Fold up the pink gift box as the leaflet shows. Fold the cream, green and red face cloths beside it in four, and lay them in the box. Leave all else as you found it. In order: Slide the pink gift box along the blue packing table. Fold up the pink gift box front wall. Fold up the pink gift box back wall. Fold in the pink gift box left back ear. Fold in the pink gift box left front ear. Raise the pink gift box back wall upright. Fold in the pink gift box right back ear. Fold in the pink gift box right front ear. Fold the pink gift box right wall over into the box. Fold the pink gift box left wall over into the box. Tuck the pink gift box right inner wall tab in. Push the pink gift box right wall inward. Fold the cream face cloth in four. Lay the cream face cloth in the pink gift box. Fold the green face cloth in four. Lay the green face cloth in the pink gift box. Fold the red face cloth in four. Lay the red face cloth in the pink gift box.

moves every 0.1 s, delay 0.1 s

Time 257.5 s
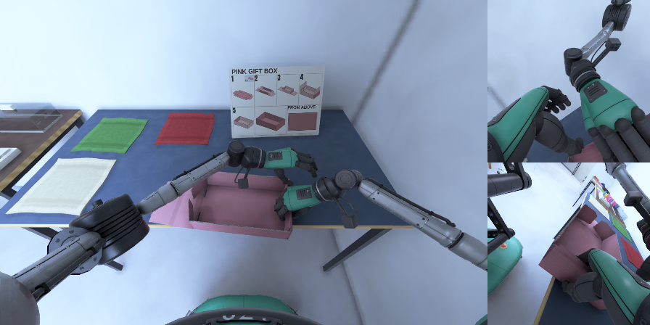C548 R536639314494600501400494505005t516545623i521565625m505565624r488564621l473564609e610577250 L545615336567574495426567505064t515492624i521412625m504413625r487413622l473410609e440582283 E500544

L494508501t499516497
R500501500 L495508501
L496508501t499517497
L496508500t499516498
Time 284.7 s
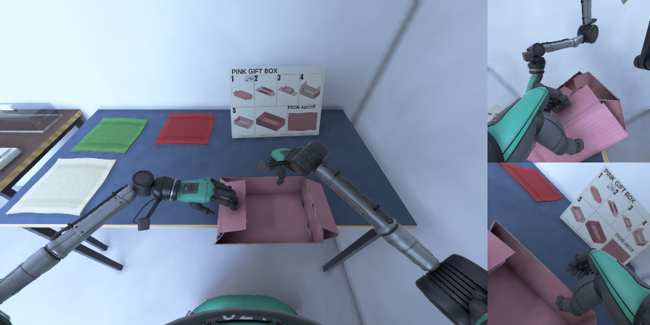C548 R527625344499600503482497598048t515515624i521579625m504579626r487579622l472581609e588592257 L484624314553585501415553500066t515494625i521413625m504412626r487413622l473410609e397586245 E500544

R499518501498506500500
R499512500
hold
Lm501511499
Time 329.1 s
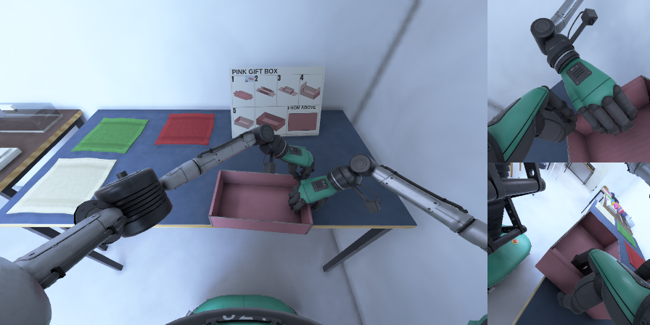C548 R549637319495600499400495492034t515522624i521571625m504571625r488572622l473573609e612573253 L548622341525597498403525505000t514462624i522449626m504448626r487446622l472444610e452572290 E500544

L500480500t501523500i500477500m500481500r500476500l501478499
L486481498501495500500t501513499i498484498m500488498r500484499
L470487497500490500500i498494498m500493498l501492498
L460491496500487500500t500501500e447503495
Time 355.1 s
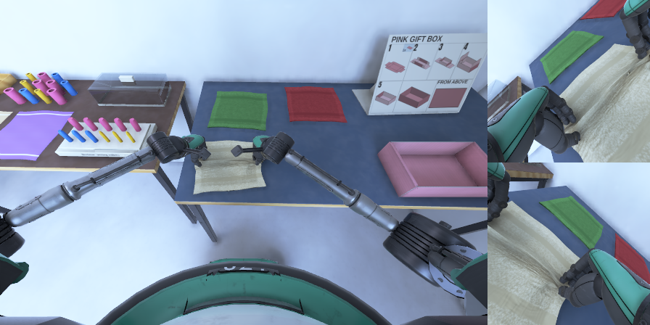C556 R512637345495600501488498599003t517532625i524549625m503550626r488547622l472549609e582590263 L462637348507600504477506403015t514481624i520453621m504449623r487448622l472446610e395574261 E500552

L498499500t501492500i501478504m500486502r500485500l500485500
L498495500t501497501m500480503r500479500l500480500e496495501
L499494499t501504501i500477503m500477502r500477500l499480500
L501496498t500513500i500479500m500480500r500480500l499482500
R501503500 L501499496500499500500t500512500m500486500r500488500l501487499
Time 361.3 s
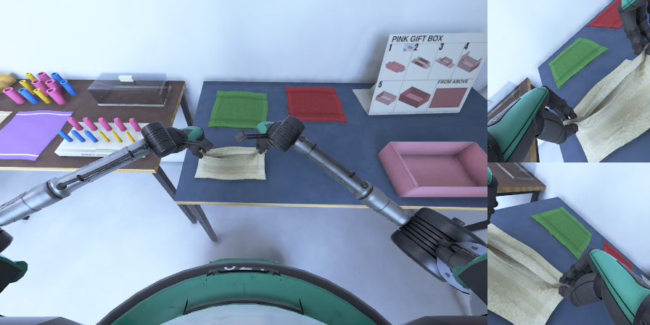C556 R514621347494600507488492599002t517533625i524549625m503551627r488547622l472549609e585588265 L464622345507600507484508402005t515467625i522447626m504446626r487453622l472451609e392572261 E500552

R502484502502500500500 L504482505502500500500
R502484502502500500500e505494504 L503482504502500499500e499494505
R503484503502500500500 L503482504502500499500e499494505
R503484503502500500500 L503482505502500500500i497514494e500495505
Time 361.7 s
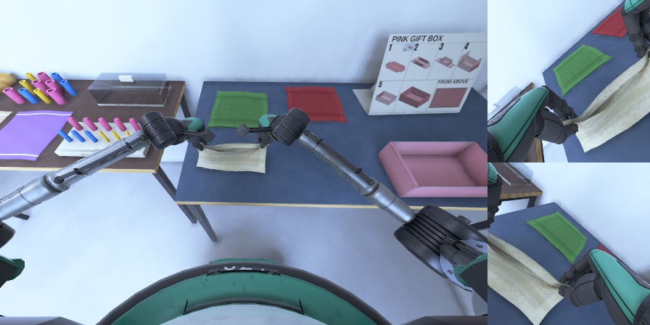C556 R515614348494599510488489599002t517533625i524549625m503551627r488547622l472549609e587586266 L466615347507599510484511402004t515466625i522447626m504446626r487453622l472451609e392570263 E500552

R503484502502500501500 L503483505502499500500
R503484502502500501500 L503483505502499500500
R502490501 L502489503
hold
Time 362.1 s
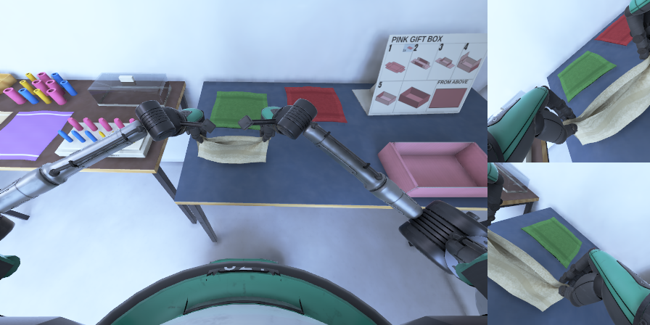C556 R517608349493599513489487598002t517533625i524549625m503551627r488547622l472549609e588584267 L467608349507599513484514402004t514466625i519447626m504446626r487453622l472451609e393569265 E500552

hold
hold
hold
hold
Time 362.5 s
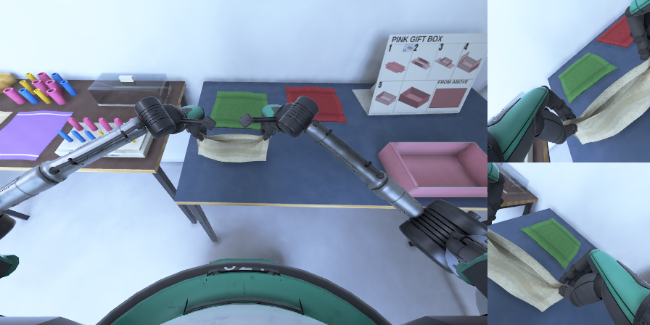C556 R517607349493599513489487598002t517533625i524549625m503551627r488547622l472549609e588584267 L467607349507599513484514402004t514466625i519447626m504446626r487453622l472451609e393569265 E500552

hold
hold
hold
hold
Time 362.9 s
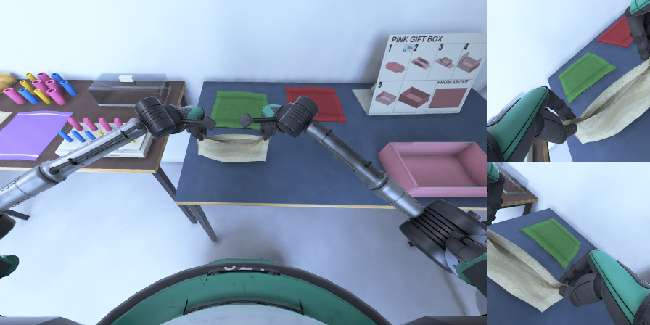C556 R517607349493599513489487598002t517533625i524549625m503551627r488547622l472549609e588584267 L467608349507599513484514402004t514466625i519447626m504446626r487453622l472451609e393569265 E500552

hold
hold
hold
hold
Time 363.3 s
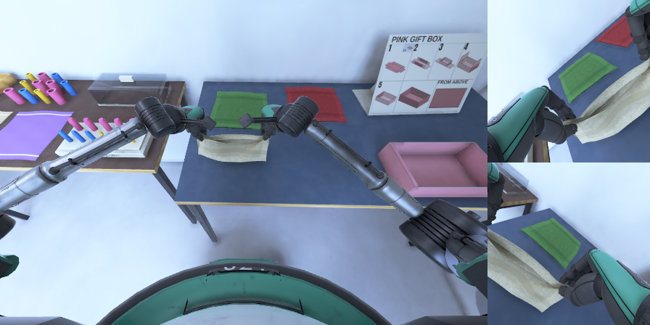C556 R517607349493599513489487598002t517533625i524549625m503551627r488547622l472549609e588584267 L467608349507599513484514402004t514466625i519447626m504446626r487453622l472451609e393569265 E500552

hold
hold
hold
hold
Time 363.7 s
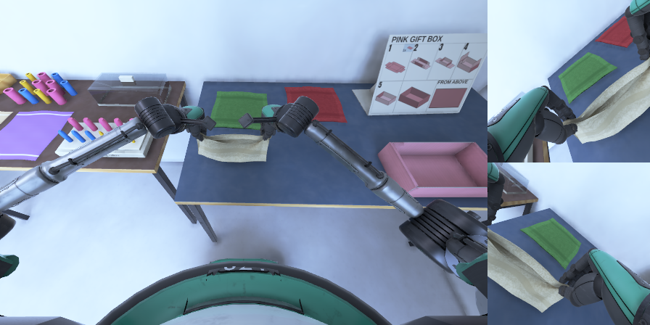C556 R517607349493599513489487598002t517533625i524549625m503551627r488547622l472549609e588584267 L467608349507599513484514402004t514466625i519447626m504446626r487453622l472451609e393569265 E500552

hold
R501504497503499500500 L500503497502500499500
R501507494505499500500 L500507494504500499500
R502509492505499500500 L500509492505499499500
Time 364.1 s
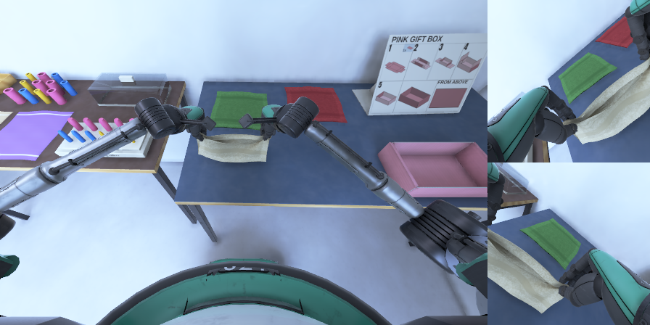C556 R517608349493599514488485598002t517533625i524549625m503551627r488547622l472549609e589585266 L467608349508599514484515402004t514466625i519447626m504446626r487453622l472451609e393569264 E500552

R502508492504499501500 L500509492505499499500
R502509493504499501500 L500509493505499499500
R501509493505500501500 L499509493505499500500
R501509491505500500500 L499509491505499500500
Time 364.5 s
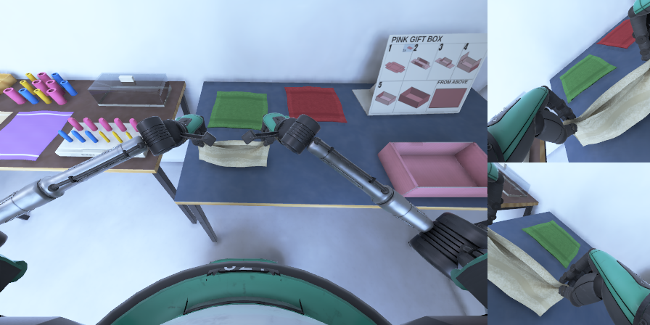C556 R517612346492597521487478597002t517533625i524549625m503551627r488547622l472549609e592587259 L467612346509597522486523404004t514466625i519447626m504446626r487453622l472451609e391571259 E500552

R502509489506500500500 L499509489505500499500
R502509489506500501500 L499509489506500499500
R501509488506500501500 L500508488506500499500
R501509488506500500500m502490495 L500508488505500499500
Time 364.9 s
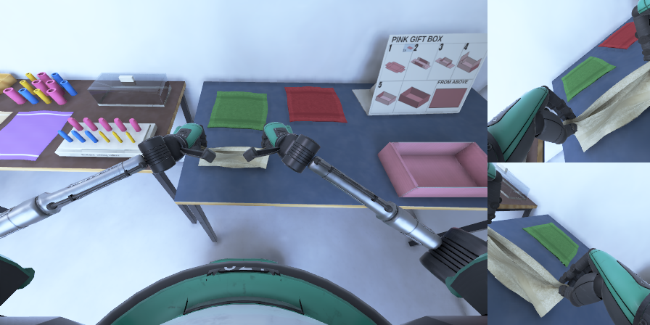C556 R518616342491595529487470594002t517534625i524549625m503551627r488547622l472549609e595588253 L467616342510595530487531406004t514465625i519446626m504446626r487453622l472451609e389573253 E500552

R502509488505500500500 L500509488505500500500
R501509488504499501500 L500509488505500500500
R501509487504499501500 L500509487505500499500
R502509488505500501500 L500509488504500499500
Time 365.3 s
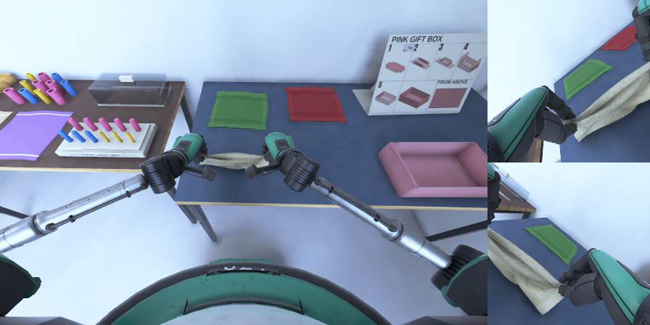C556 R518619337490593536487463592002t517534625i524549625m503552627r488547622l472549609e596589247 L467619337510593536487537408004t514465624i519446626m504446626r487453622l472451609e388574249 E500552

R501509488505501500500 L500509488504500500500
R501510488505500500500 L500509488505500500500
R501510488505500501500 L500510488505500499500e498502490
R501510489504500501500 L500510489504500499500
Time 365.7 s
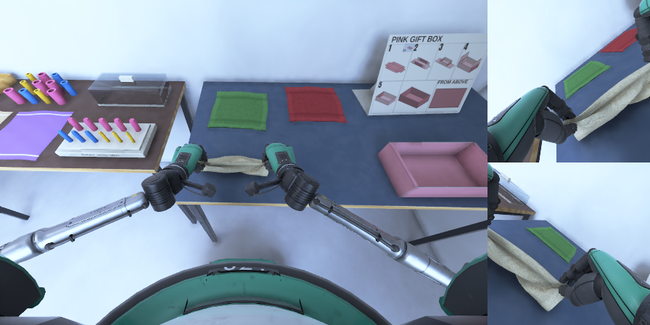C556 R519624332489590543488456589002t517534625i524550625m503552627r488547622l472549609e598590239 L467624332511590543487544411004t514465624i519446626m504446626r487453622l472451609e388575242 E500552

R501509489503500500500e503500490 L500510489503500500500
R501509489503500500500e503498490 L500509489504500500500
R501510489504500500500 L500509489504500499500
R501509490503500500500 L500509489503500499500
